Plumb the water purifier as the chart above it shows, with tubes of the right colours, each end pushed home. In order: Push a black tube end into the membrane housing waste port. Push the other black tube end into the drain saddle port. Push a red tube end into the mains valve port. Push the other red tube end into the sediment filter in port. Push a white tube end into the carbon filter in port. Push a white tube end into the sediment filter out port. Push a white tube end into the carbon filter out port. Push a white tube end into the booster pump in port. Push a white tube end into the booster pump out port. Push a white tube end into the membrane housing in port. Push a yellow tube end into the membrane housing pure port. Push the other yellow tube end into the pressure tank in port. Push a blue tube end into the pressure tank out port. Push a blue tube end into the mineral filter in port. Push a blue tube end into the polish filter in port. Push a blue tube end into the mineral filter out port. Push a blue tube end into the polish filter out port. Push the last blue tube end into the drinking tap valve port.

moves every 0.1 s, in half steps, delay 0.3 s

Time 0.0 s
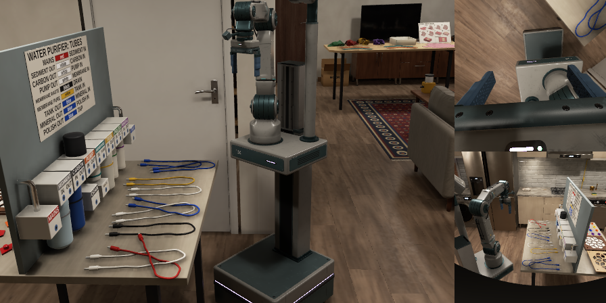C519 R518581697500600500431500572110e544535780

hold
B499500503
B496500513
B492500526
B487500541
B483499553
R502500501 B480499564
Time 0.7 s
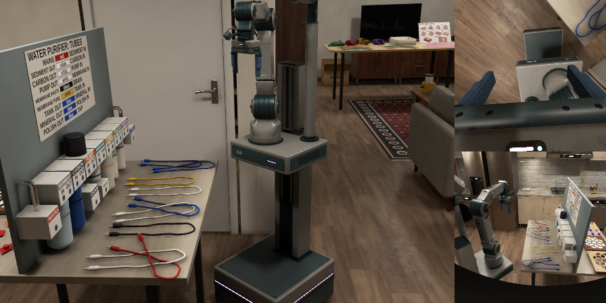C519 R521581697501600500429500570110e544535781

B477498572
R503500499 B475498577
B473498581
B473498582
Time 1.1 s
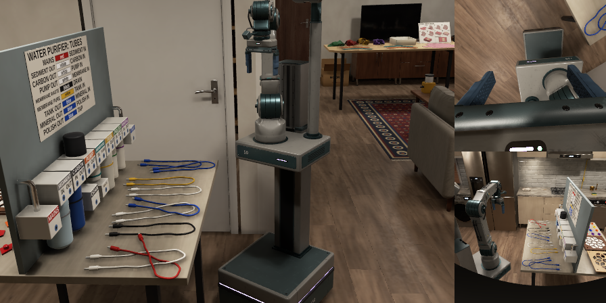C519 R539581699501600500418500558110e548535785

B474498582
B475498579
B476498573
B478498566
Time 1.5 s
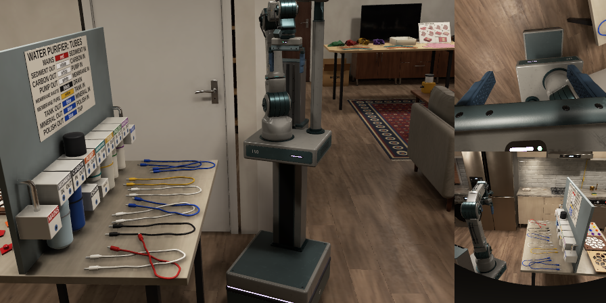C519 R561581705500600500408500540110e552535791

B482499556
R497500499 B485499545
B489499532
R497500499 B494499520
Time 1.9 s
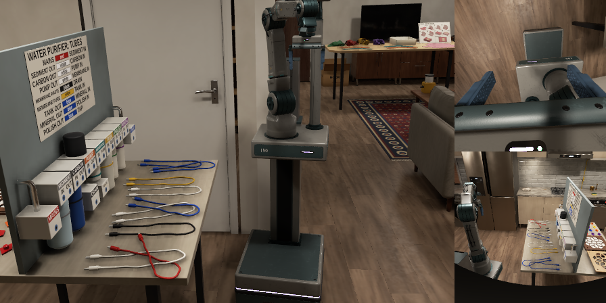C519 R581581716500600500402500521110e555535798

B499500507
B506500502
B514500504
R499500498 B524500509
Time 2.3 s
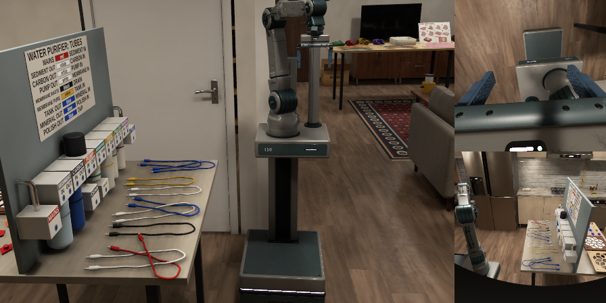C519 R588581721500600500401500513110e556535801

B532500514
B540500518
B548501521
B555501523
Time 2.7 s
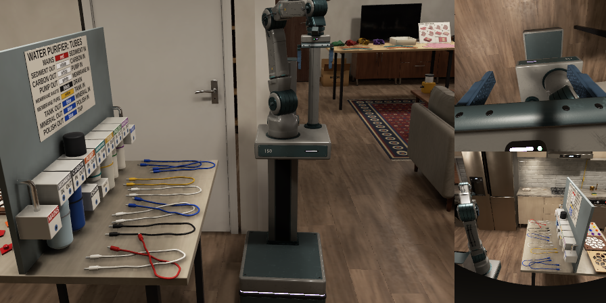C519 R588581713500600500401500511110e555535793

B561501524
B566501524
B570502527
B573502529
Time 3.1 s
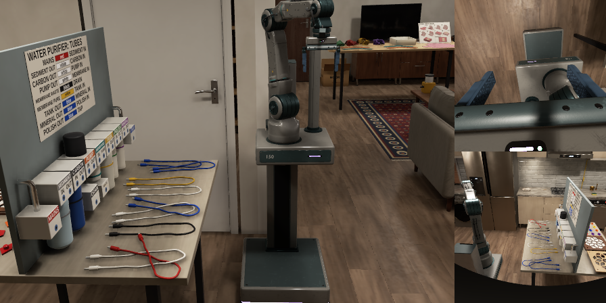C519 R591581696500600500400500506110e553535778

B575502529
B577502529
B577502529
B576502529
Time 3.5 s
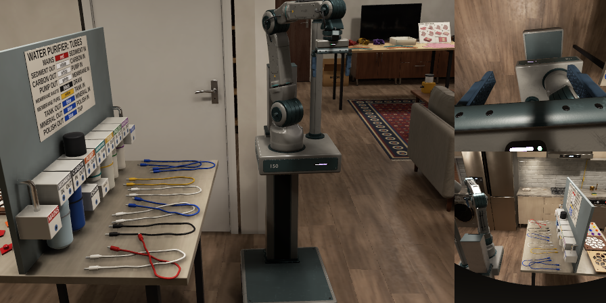C519 R596581666500600500400500498110e553535742

B574502527
B571502527
B566502524
B561502522
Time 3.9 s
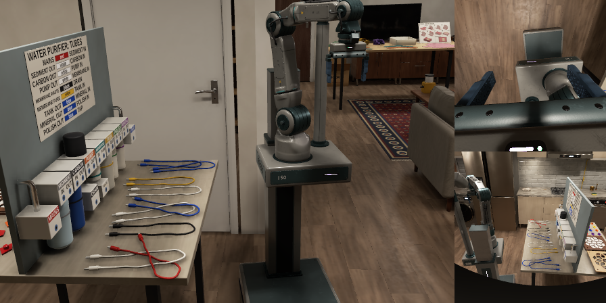C519 R603581642500600500400500491110e554535718

B556502519
B549501517
B541501514
B533501511
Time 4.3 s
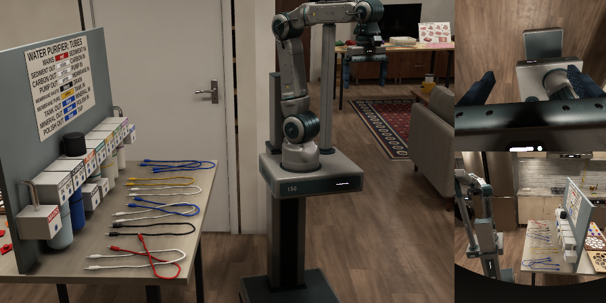C519 R613581616500600500401500483110e559535684

B525501509
B517501504
hold
B502501497
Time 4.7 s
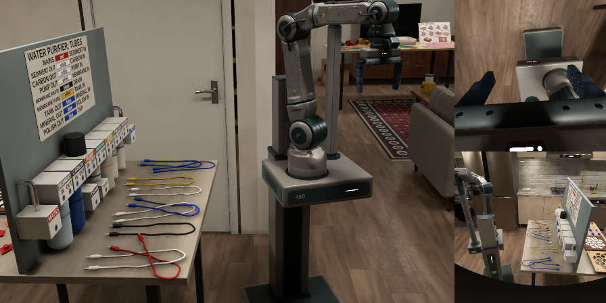C519 R618581604500600501402500480110e562535670

B501501493
B502501486
B504501479
B505500471
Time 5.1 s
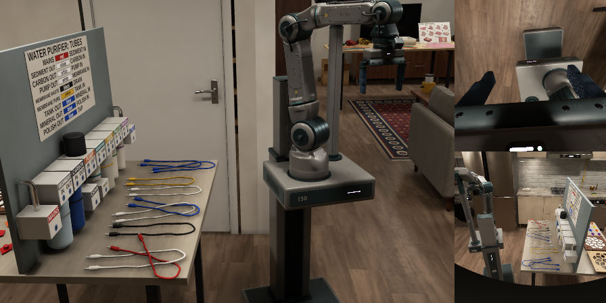C519 R619581602500600500402500480110e562535668

R498500500 B506500466
B507500459
B508500455
B510500449
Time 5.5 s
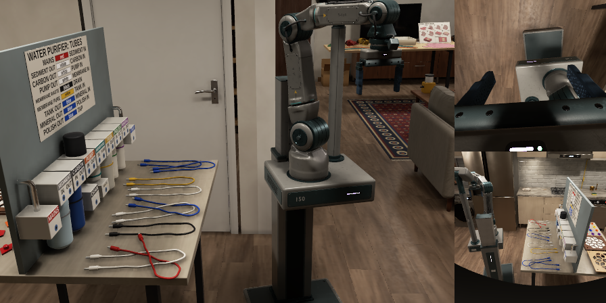C519 R614581597500600500401500487110e562535667

B511500443
B511500437
B512500431
B513500427
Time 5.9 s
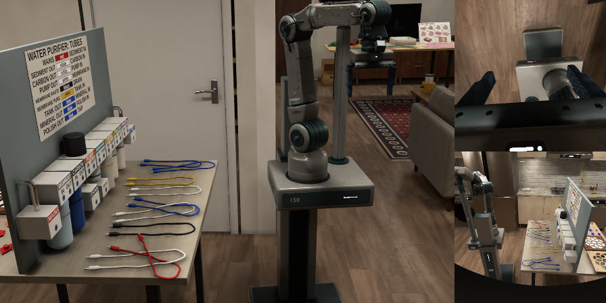C519 R604581588500600500400500500110e562535665

B514500423
R499500498 B514499418
B515499414
B516499411
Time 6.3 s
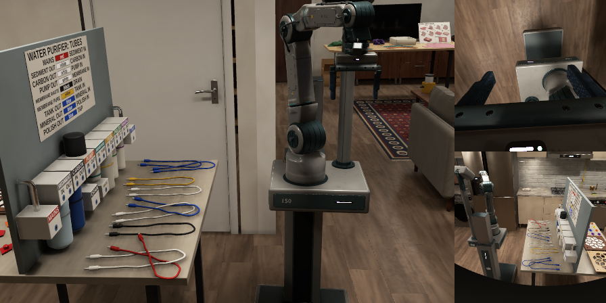C519 R590581580500600500401500517110e562535662

R497500500 B517499410
B517499407
B517499404
B517499403
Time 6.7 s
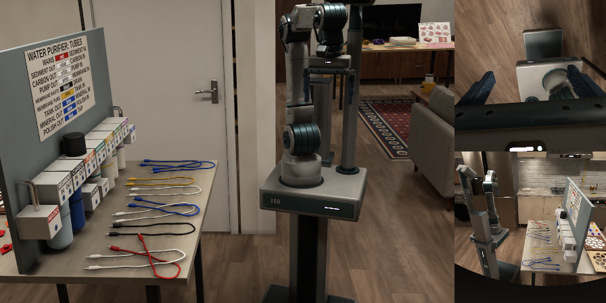C519 R566581571500600500409500541110e560535658

B517499402
B518498402
B518498401
B518498403
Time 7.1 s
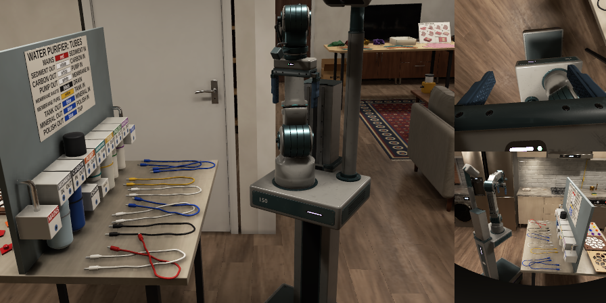C519 R545581569500600500420500561110e558535656

B517498405
B517498407
B516498409
B516498411
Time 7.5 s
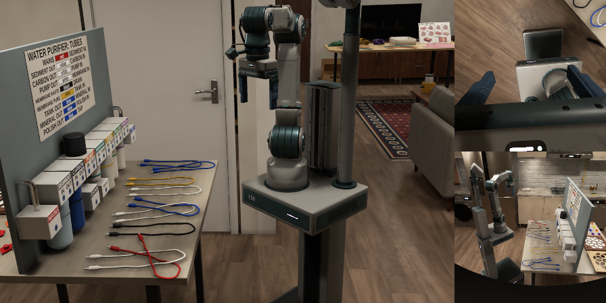C519 R519581573500600500439500579110e555535653

B515498414
B515499418
B514499423
B514499427
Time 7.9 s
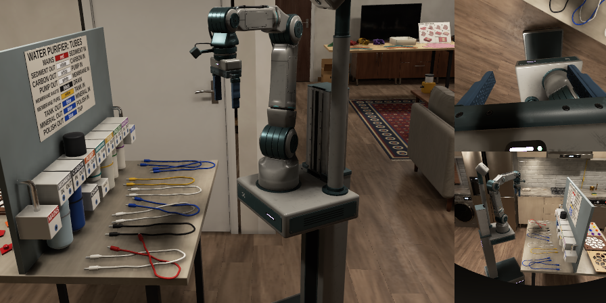C519 R495581584500600500463500593110e550535651

B513499430
R500500500 B512499435
B511499441
B510499447
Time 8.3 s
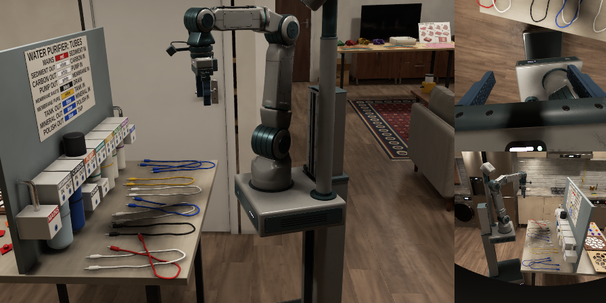C519 R479581596500600500483500599110e547535650

B509499453
B508499458
R502500499 B507499464
B505499470
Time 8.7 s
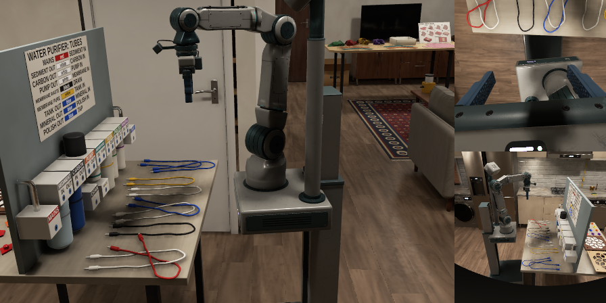C519 R470581606500600500497500600110e545535650

B504499477
B503499483
R499500498 B502499490
R499500498
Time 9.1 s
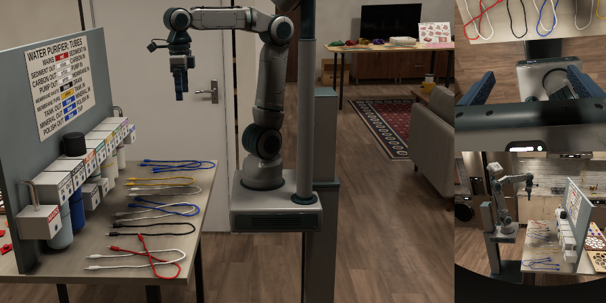C519 R464581614500600500507500600110e543535651

hold
hold
hold
hold
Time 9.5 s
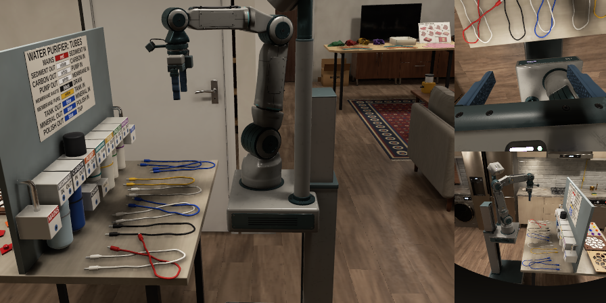C519 R463581615500600500509500600110e543535651

B500500500
R498500501
R496502500503500501500
R492504501504502500500
R489506500504502500500e494498485
R484506503505502502500e492498482
